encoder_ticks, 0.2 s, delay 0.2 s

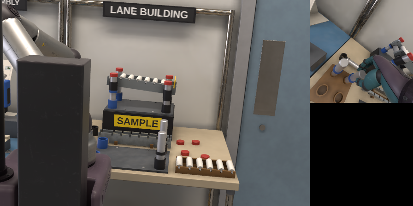R joints -62 46 -70 102 68 34 -34, 590 101 1000, 0 0 -100, 100 -6 0, 21, tips 15 28 124, 24 63 125, 6 65 125, -10 43 56, -22 42 51. Torso joints 681. Camera -931 -210 1408, 97 -1 -23, 1 -100 7
1346,2566,1246,3211,2824,2439,1660,21,15,28,124,24,63,125,6,65,125,-10,43,56,-22,42,51,681

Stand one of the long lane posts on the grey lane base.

1287,2606,1108,3215,2872,2550,1635,6,17,42,120,23,56,123,6,59,123,-10,44,55,-21,41,51,681
